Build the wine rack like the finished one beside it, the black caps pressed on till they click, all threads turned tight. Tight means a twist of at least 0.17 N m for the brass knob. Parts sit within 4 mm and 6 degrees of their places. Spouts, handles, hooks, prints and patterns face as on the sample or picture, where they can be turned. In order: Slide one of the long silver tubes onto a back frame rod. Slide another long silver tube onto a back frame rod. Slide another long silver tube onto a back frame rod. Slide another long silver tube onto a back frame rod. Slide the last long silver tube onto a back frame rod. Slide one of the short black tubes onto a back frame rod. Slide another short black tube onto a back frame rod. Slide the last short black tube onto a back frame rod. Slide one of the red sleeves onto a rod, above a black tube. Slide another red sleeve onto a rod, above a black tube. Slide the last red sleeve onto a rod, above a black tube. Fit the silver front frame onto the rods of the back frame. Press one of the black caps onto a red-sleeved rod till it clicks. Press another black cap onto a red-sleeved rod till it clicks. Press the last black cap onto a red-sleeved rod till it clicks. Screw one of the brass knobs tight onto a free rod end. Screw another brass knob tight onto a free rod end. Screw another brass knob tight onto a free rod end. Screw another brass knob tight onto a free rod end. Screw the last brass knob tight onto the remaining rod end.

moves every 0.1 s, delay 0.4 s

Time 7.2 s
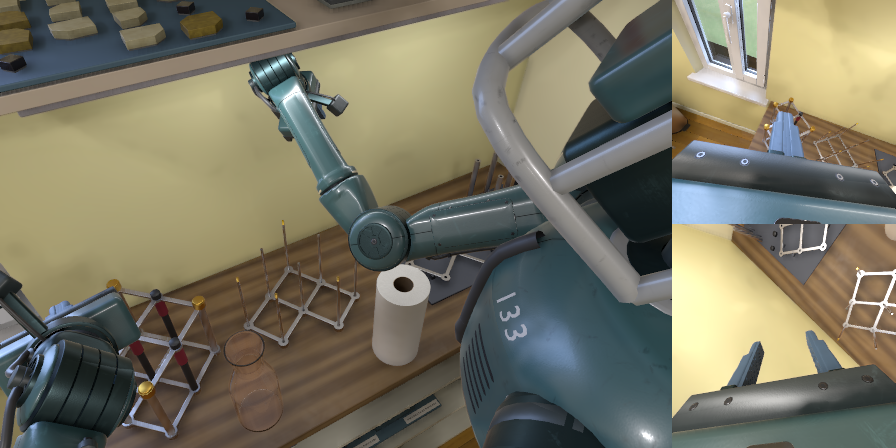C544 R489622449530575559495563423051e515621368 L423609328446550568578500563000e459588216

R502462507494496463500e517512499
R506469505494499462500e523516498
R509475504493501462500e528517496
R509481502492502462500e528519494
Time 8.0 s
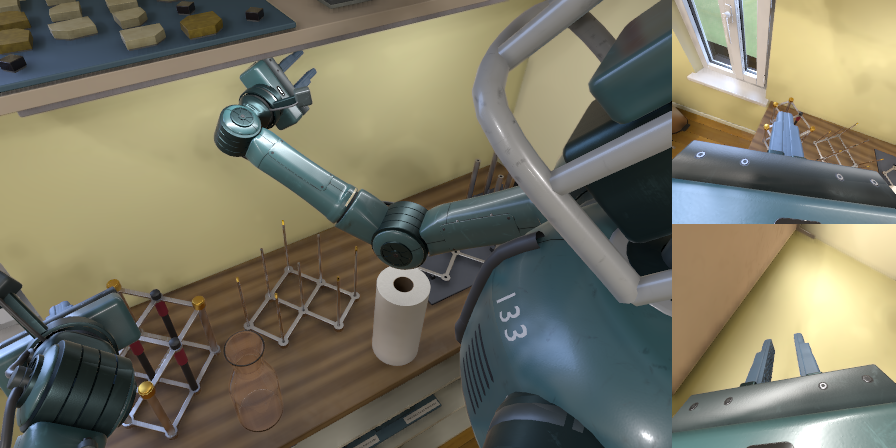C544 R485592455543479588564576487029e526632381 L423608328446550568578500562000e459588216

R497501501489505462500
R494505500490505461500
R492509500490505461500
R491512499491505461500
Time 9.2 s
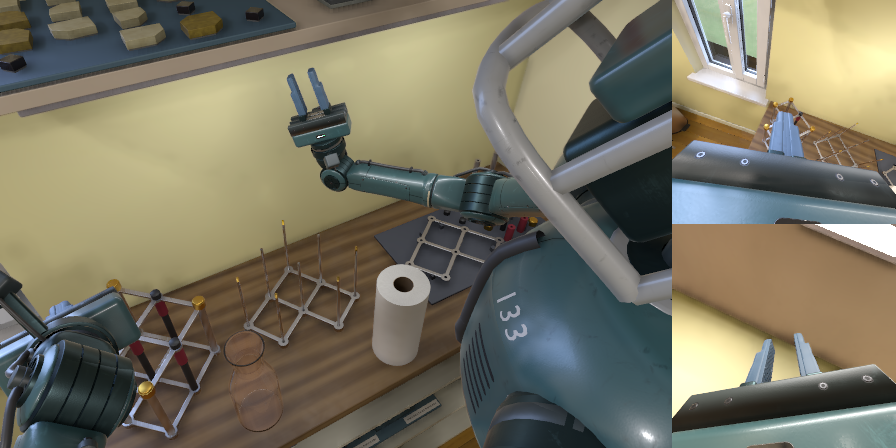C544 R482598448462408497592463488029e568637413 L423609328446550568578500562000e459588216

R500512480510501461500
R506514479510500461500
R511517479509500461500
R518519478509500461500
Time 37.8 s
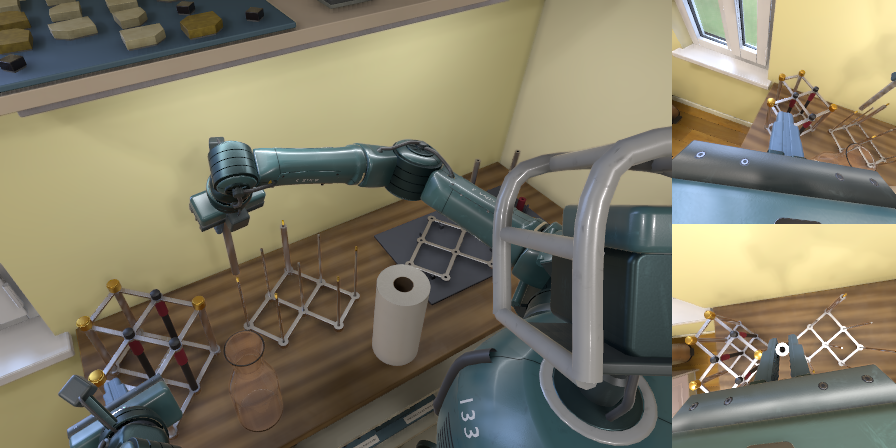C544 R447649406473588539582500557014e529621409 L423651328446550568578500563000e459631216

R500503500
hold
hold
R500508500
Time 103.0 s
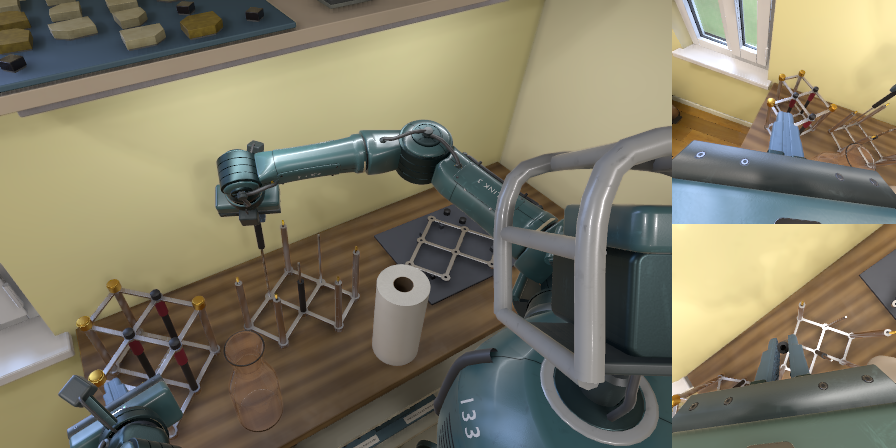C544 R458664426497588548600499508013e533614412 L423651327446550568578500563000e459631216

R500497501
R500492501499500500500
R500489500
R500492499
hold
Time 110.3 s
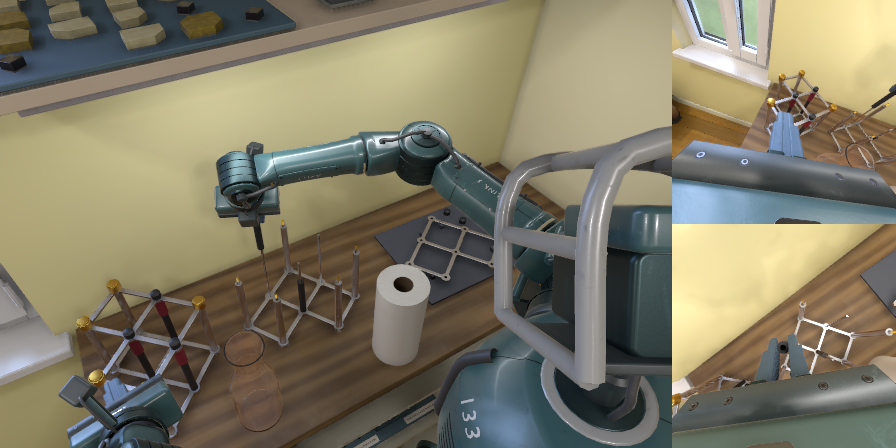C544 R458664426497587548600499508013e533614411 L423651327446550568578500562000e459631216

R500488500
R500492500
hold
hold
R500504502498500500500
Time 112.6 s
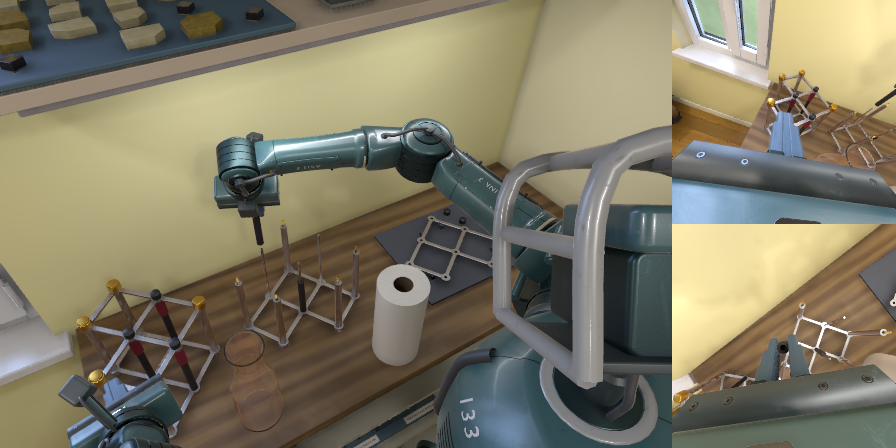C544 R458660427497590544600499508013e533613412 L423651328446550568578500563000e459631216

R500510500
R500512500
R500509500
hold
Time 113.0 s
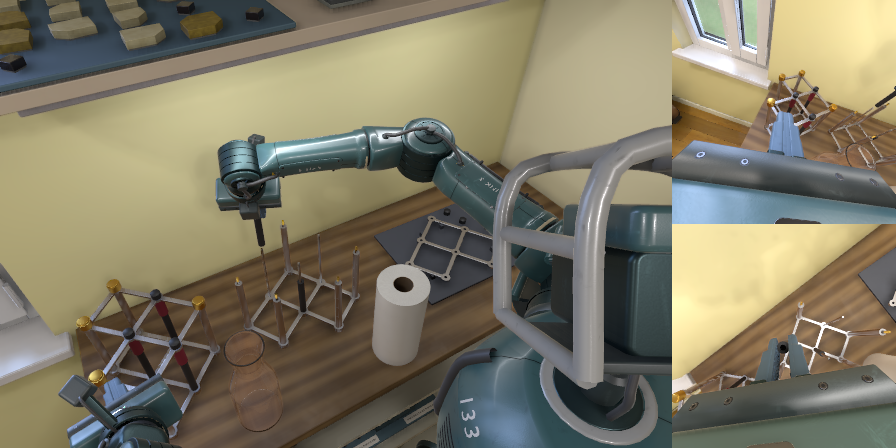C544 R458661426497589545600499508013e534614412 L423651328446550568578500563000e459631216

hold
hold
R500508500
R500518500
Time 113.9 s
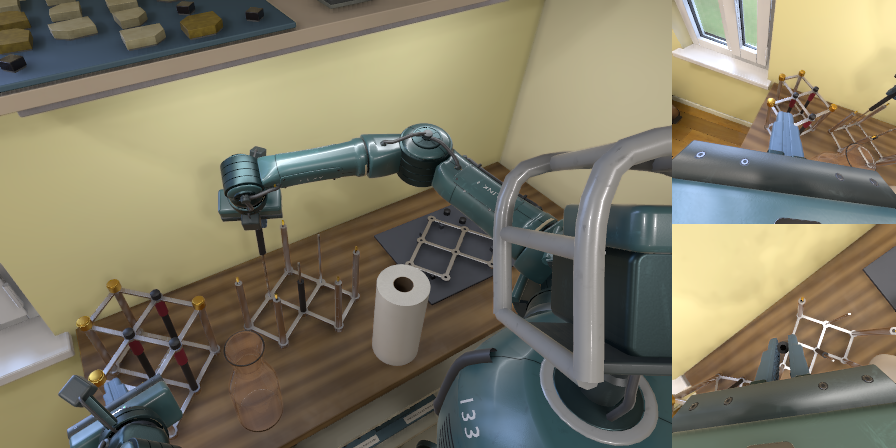C544 R458670426497589545600499508013e533618413 L423651328446550568578500563000e459631216

R499541500
R499537500
R500532500
R500523500
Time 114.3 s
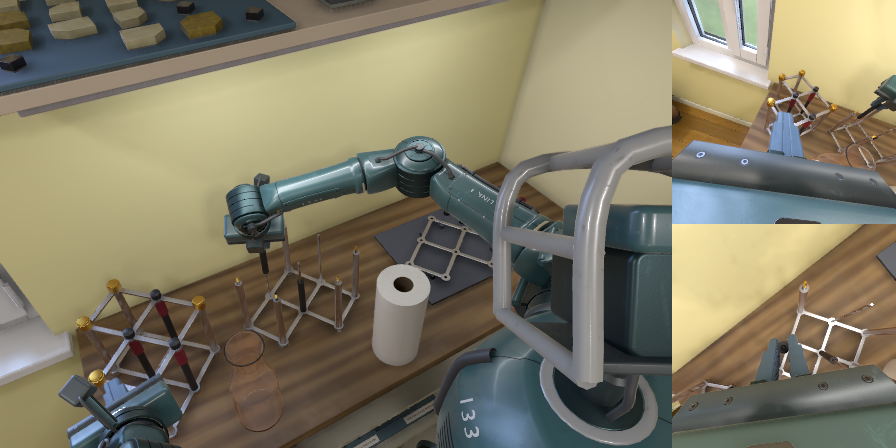C544 R458685426497589545600499508013e533624413 L423651328446550568578500563000e459631216

R500514500
R499506500
hold
hold
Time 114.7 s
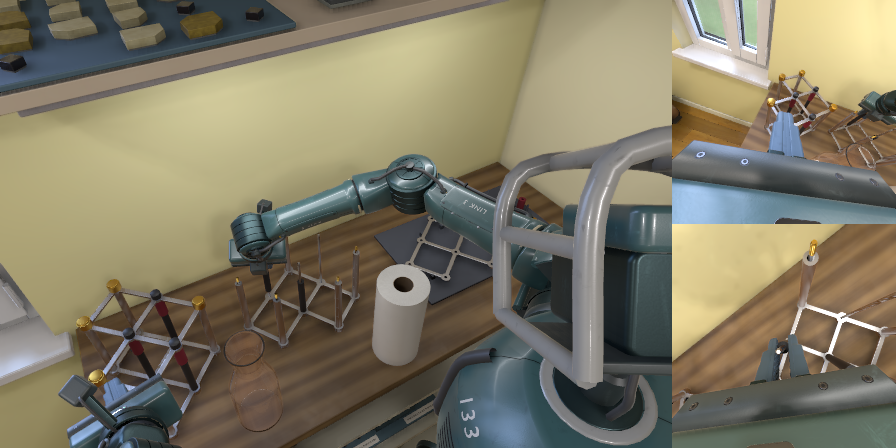C544 R458701426497589545600499508013e531632412 L423651328446550568578500563000e459631216

R500499500
R500499500500500500515
hold
hold
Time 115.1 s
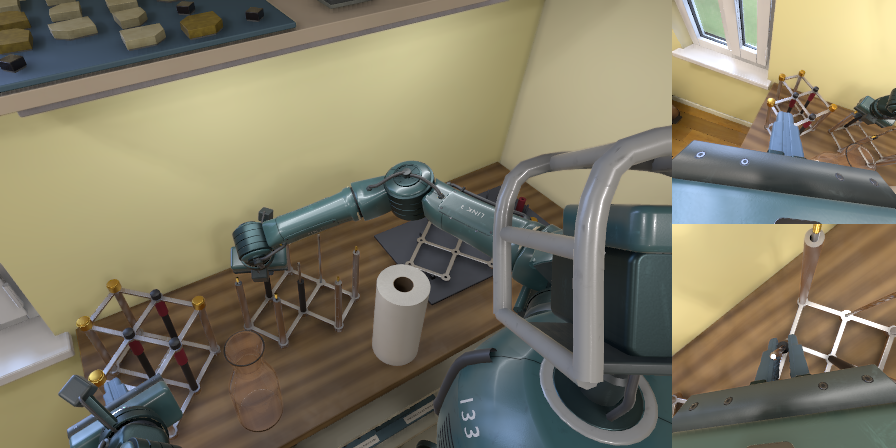C544 R458704426497589545600499508013e530634411 L423651328446550568578500563000e459631216

hold
hold
hold
R500486500
R500471500
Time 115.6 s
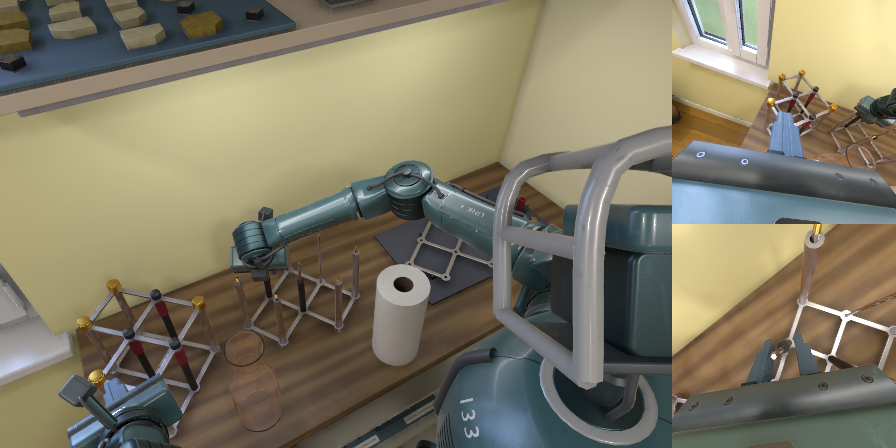C544 R458704426497589545600499508028e530634411 L423651328446550568578500563000e459631216

R500455500
R501448500
R502443501
R506446503500498500500
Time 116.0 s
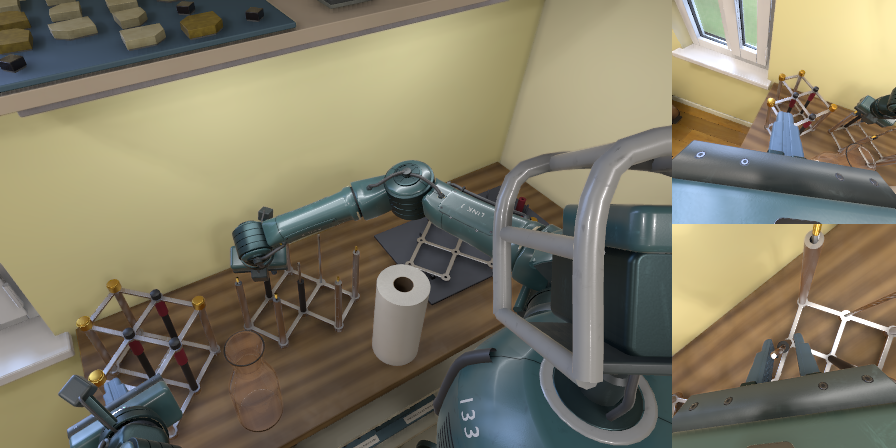C544 R458701426497589545600499508028e531631412 L423651328446550568578500563000e459631216

R522464511501495500500
R539484519501491500500
R549500524501489500500e556493535
R551506525501488500500
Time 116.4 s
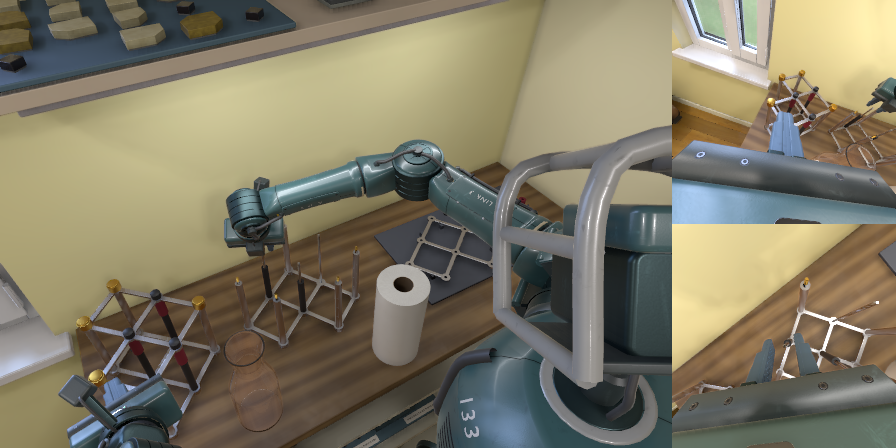C544 R459679426497589545600499508028e534620414 L423651328446550568578500562000e459631216

R551508524501488500500
R551508524500489500500
R551507524500489500500
R551507524501489500500
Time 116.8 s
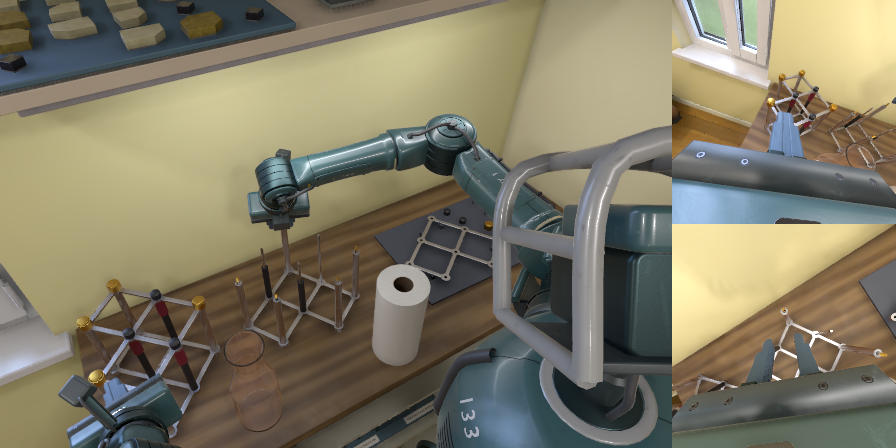C544 R475673433490589545598500521028e555617426 L423651328446550568578500562000e459631216

R551508524501488500500
R551508524501488500500
R551508524501489500500
R551507524501489500500
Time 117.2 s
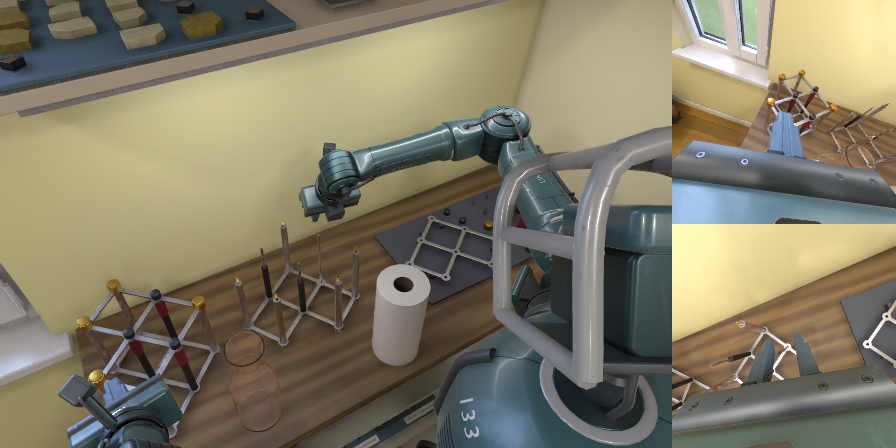C544 R496676442482588544593500538028e582621433 L423651328446550568578500562000e459631216

R552508524501489499500
R552508524501489500500
R552508524500488500500
R551507524500488500500e545517471
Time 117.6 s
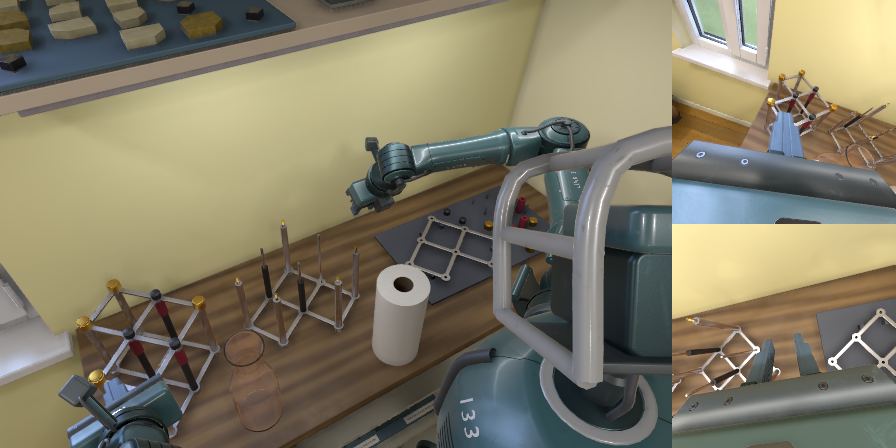C544 R518679451474587541585500553028e609627429 L423651328446550568578500562000e459631216

R552507524501488500500
R551508523501488500500
R552508523501488500500
R552507523501488500500e522511476
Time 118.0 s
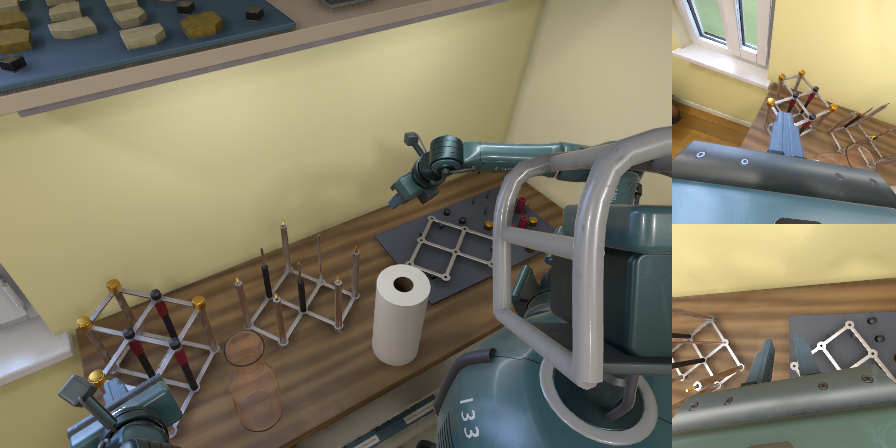C544 R539682460467587536575500566028e631634418 L423651328446550568578500562000e459631216

R552508523501489500500e517512479
R552508523500488500500e512510484
R551508523500488500500e508508488
R551507523501488500500e504507493
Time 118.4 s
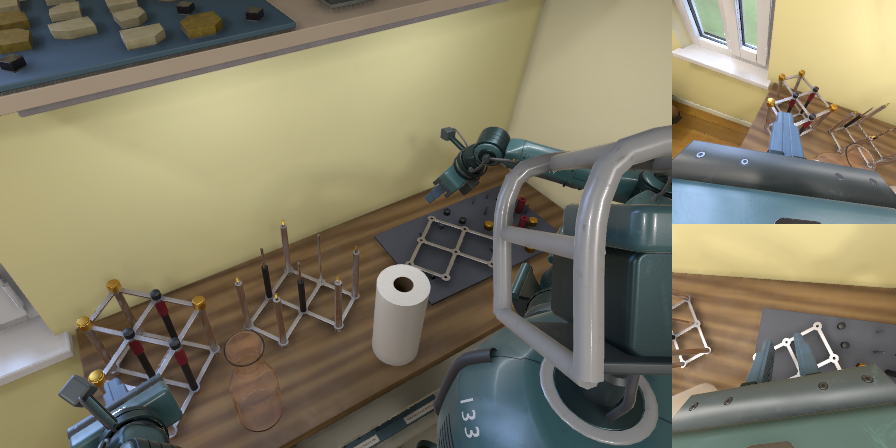C544 R561685469461587531563501578028e643639406 L423651328446550568578500562000e459631216

R551508522501488500500e500507498
R552508522500488500500
R552508522500488500500
R549508522501489500500
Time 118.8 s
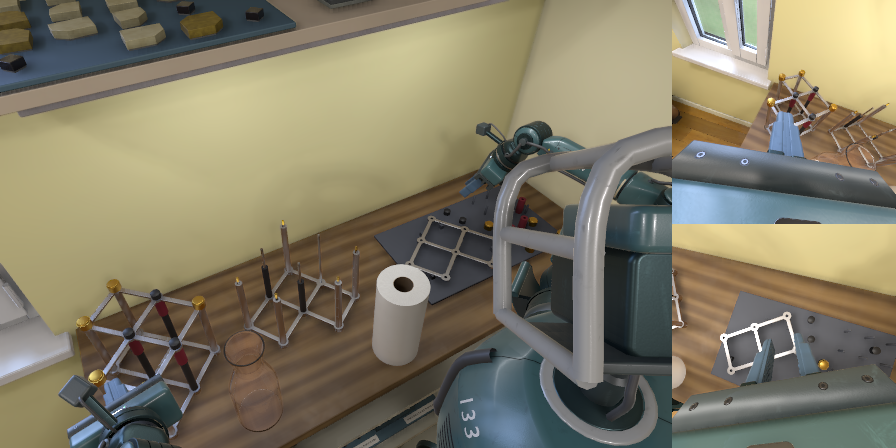C544 R580688476456586525551501586028e646642401 L423651328446550568578500562000e459631216

R540510517501491499500
R528511512501493499500
R515508507
hold
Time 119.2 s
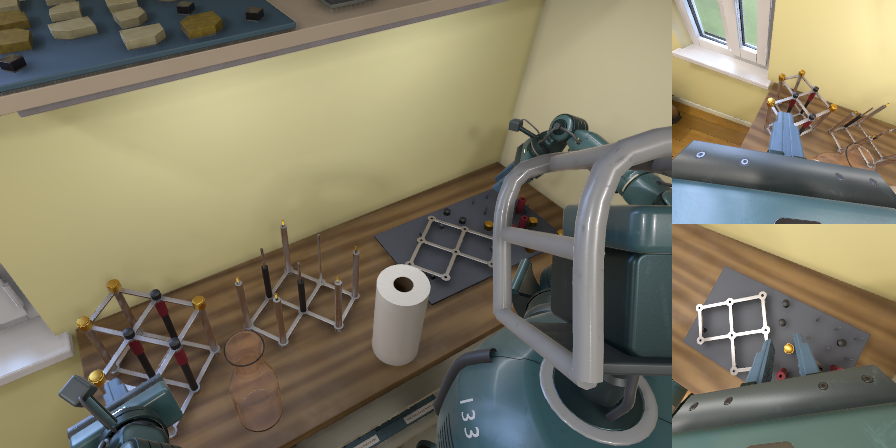C544 R604692485450585516534502594028e643643404 L423651328446550568578500562000e459631216

hold
hold
R499506499
R499512499e499506500
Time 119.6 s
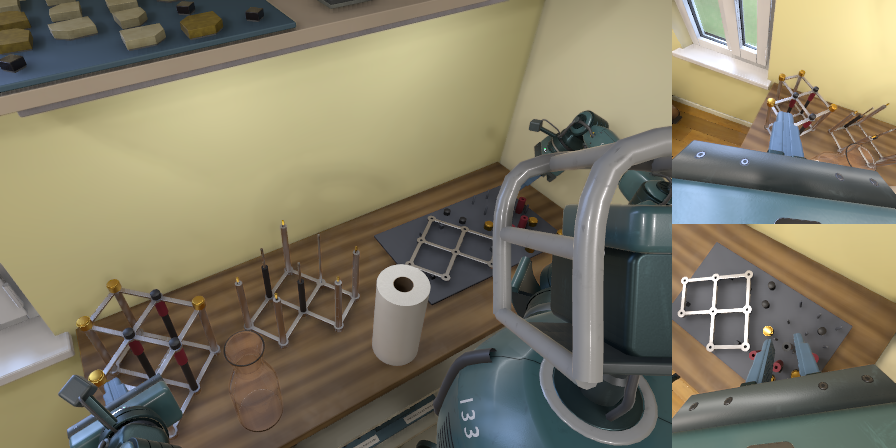C544 R614695489449585513526501597028e640642408 L423651328446550568578500563000e459631216

R499518499e498508501
R500521500e497506502
R500519500499500500500e496504501
R500512500
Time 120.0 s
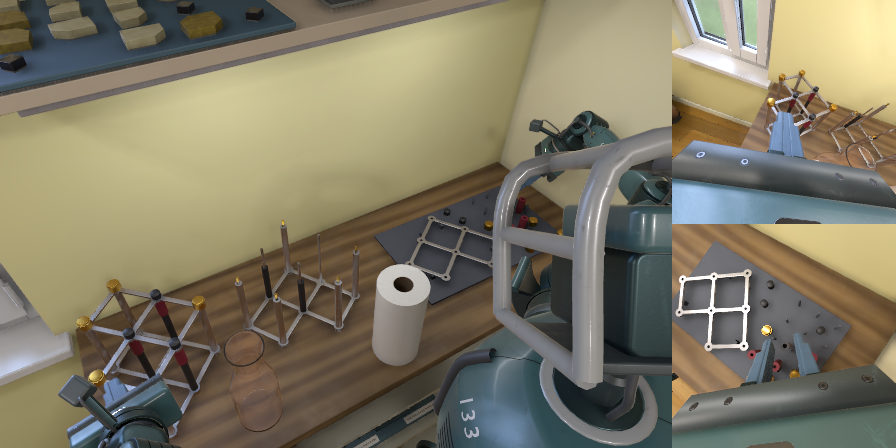C544 R614697489450585513526501597028e640643408 L423651327446550568578500563000e459631216

R500506500
hold
hold
hold
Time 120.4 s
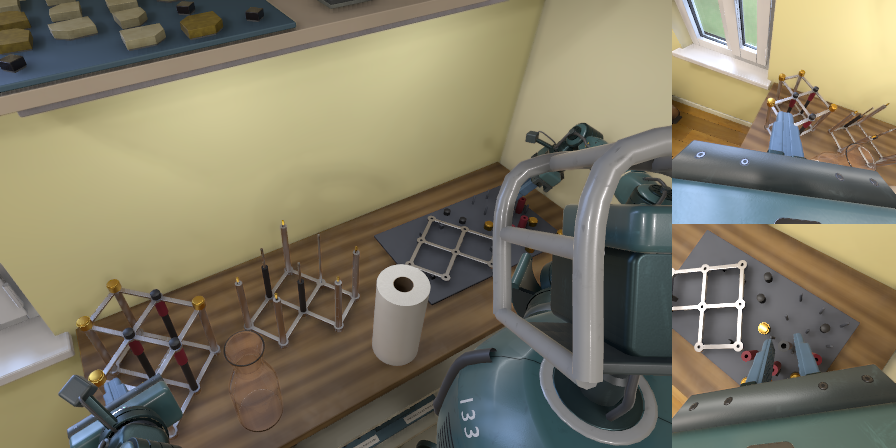C544 R613705489449585512526502597028e639645409 L423651328446550568578500562000e459631216

R500500500500500500479
hold
hold
hold
hold
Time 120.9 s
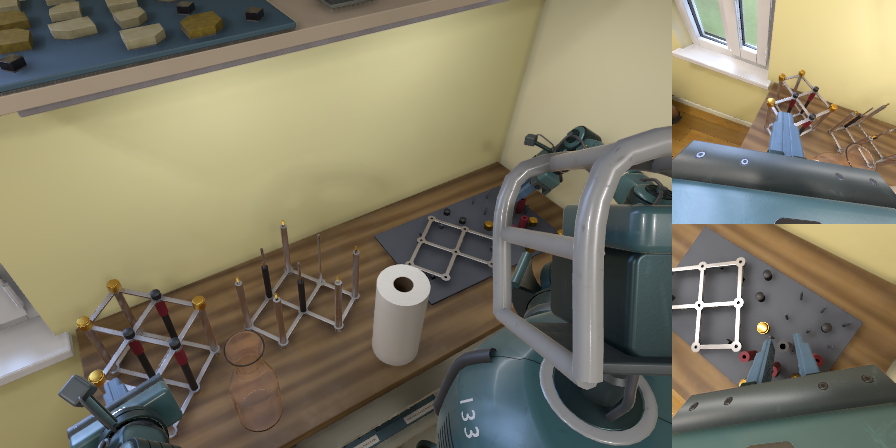C544 R614705489449585512526502597028e639646409 L423651328446550568578500563000e459631216

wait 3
R500487500
R500472500
R499457499
R496451497500499500500
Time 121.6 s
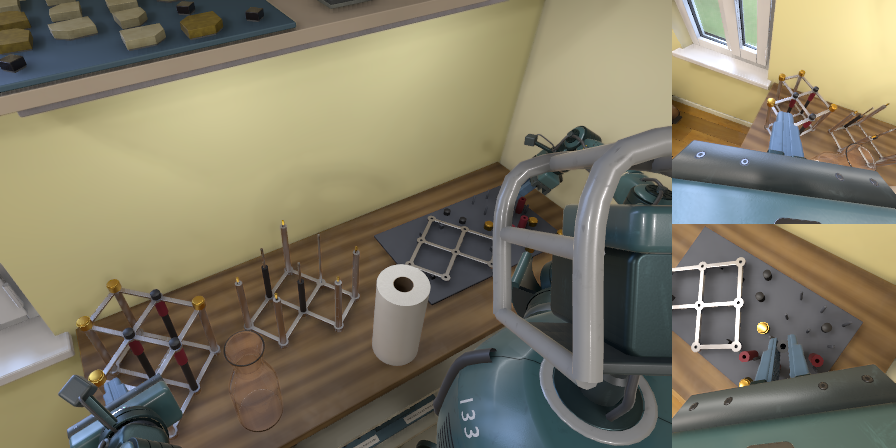C544 R614706489449585512526502597013e639646409 L423651328446550568578500563000e459631216

R482457491500496500500e505494496
R466468485500493500500e504499495
R455479480500491500500e503500496
R451486477500491500500e501500499
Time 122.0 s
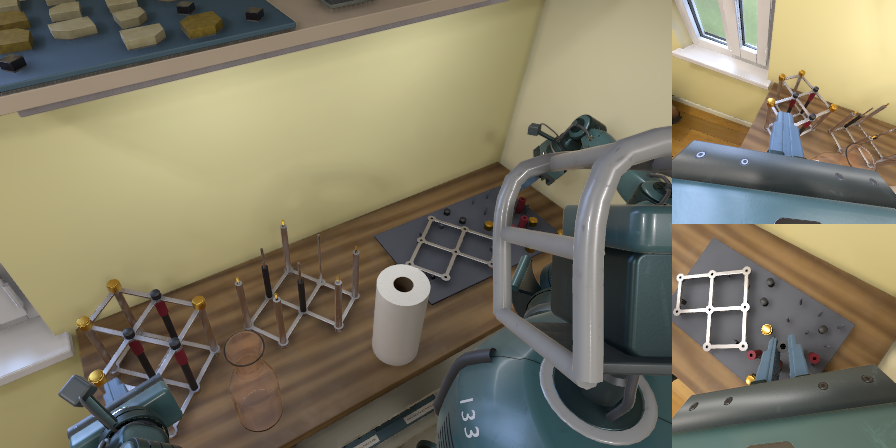C544 R613692489449585512526501597013e641641408 L423651328446550568578500563000e459631216

R450489476500490501500e499500501
R450489476500490501500e496499505
R450489476499490501500
R450488476499490500500
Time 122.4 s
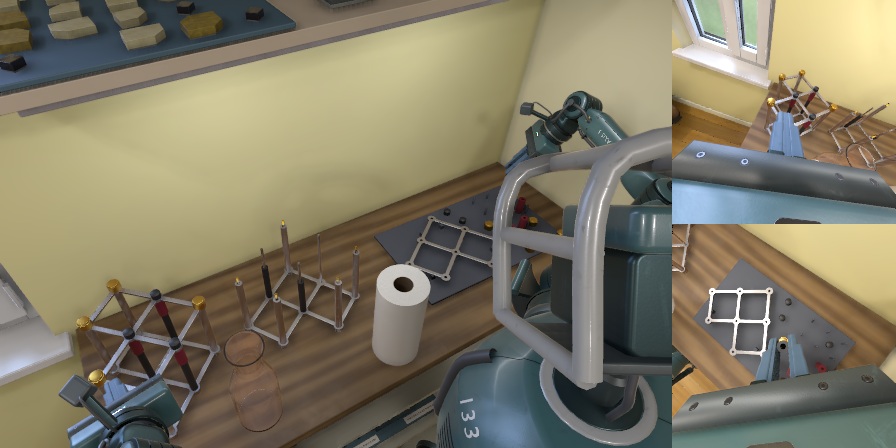C544 R599680483449586508516501599013e642641406 L423651328446550568578500563000e459631216

R450489476500490500500
R450489476500490500500
R450489476500490501500
R451489476500490501500
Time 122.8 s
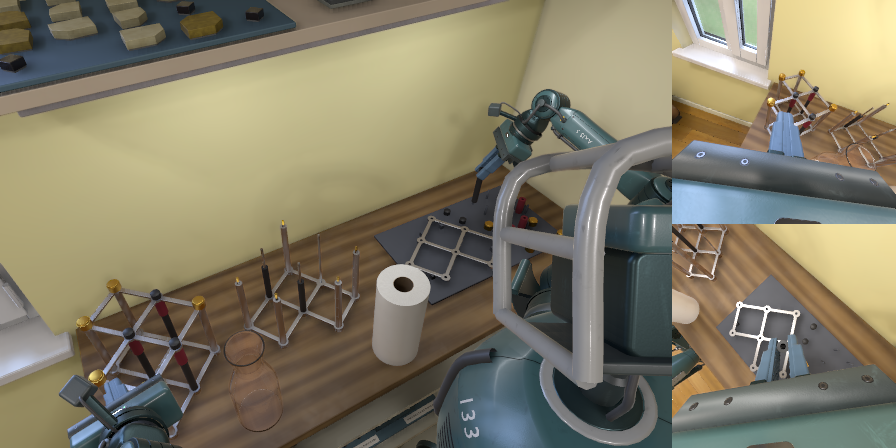C544 R578676474448585500502501600013e640639409 L423651328446550568578500563000e459631216

R451489476500490500500
R451489476500490500500
R451489476500490500500
R450489476500490501500
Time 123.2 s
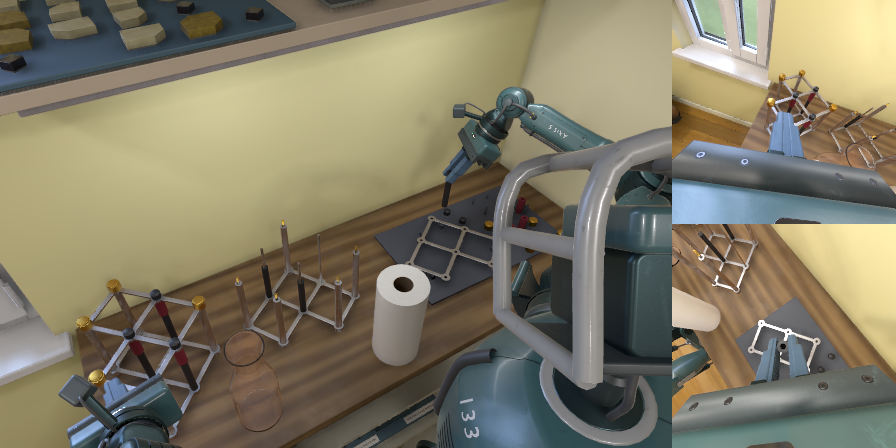C544 R557671465449586493488501599013e634635415 L423651328446550568578500563000e459631216

R450489477500490501500
R450489476500490500500
R451489476500490500500e461483514
R451489476500490500500e461481511
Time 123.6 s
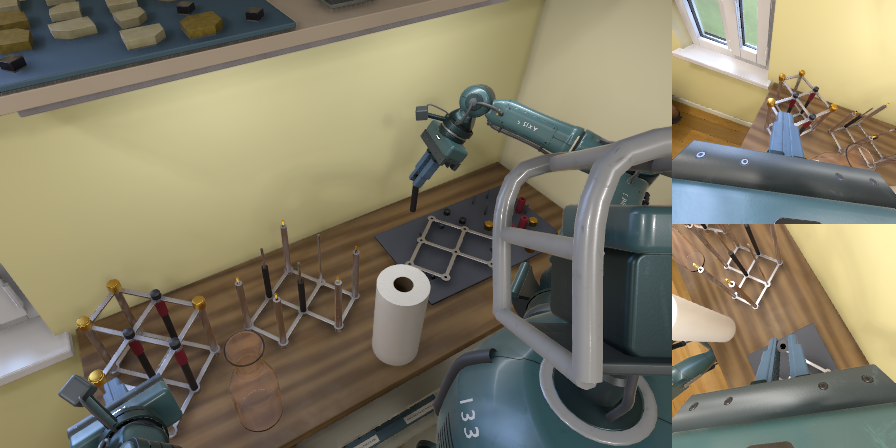C544 R537667455451586486474501596013e623630423 L423651328446550568578500563000e459631216

R452488477500490501500
R451489476500490500500
R451489476500490500500
R453491477500491500500
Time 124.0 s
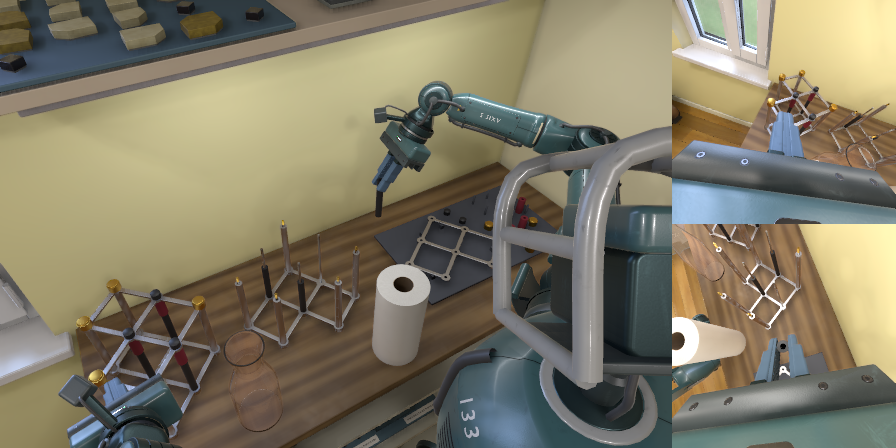C544 R516662446453586478460501592013e607624430 L423651328446550568578500563000e459631216

R466500483500494501500
R480509490500496501500
R493509497
hold
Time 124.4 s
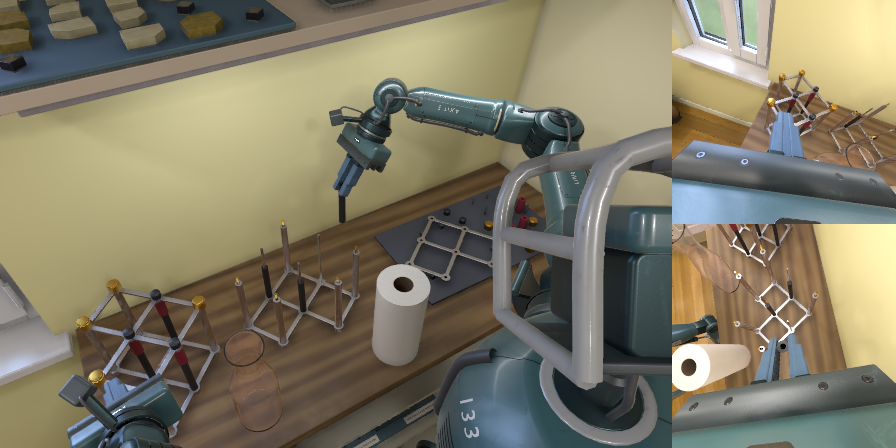C544 R495658437457586472447501585013e587618432 L423651328446550568578500563000e459631216

R500500500
hold
R500500500
R500505500
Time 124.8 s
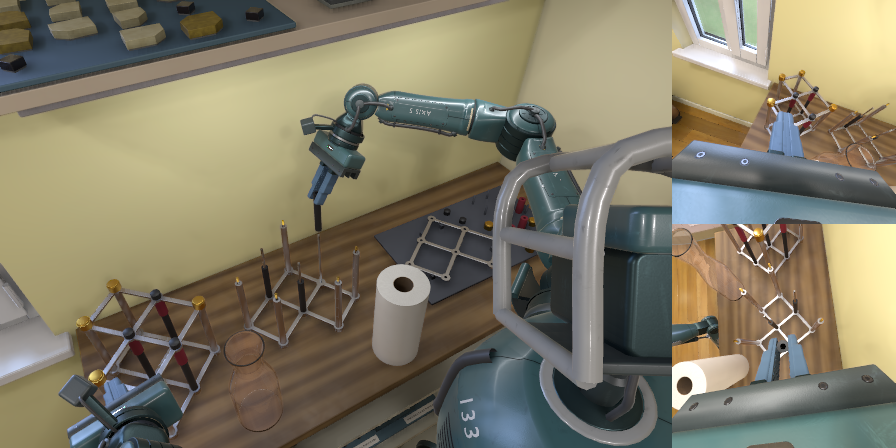C544 R487660434458585469443501582013e582619432 L423651328446550568578500563000e459631216

R500510500
R500513500
R501513500
R501509500
hold
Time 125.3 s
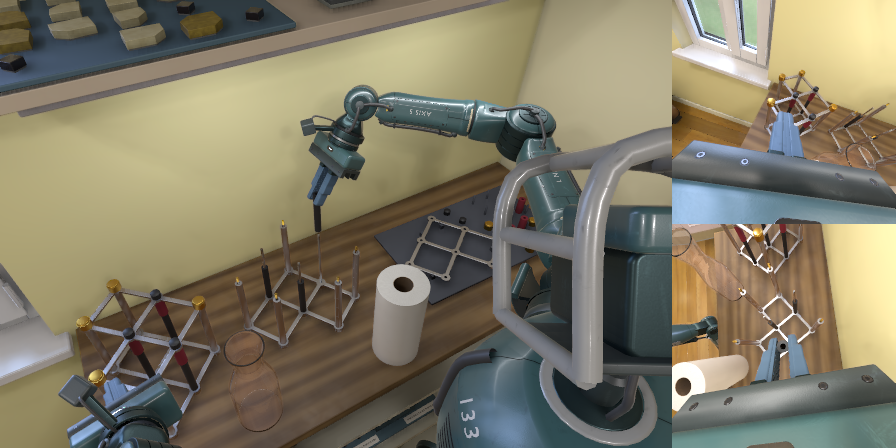C544 R487661434458585470443501582013e582619432 L423651328446550568578500563000e459631216

hold
hold
R500508500
R499518500
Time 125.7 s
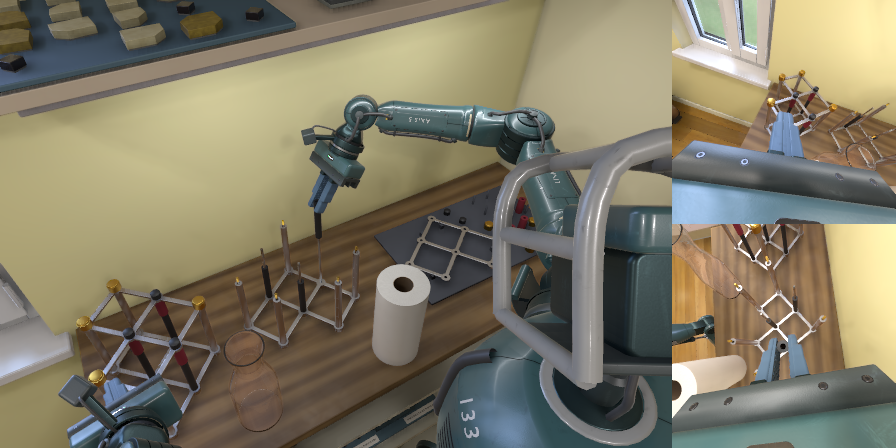C544 R487665434458585470443501582013e583620433 L423651328446550568578500563000e459631216

R500530500e498506501
R500537501
R500541500
R500542500
R500541500
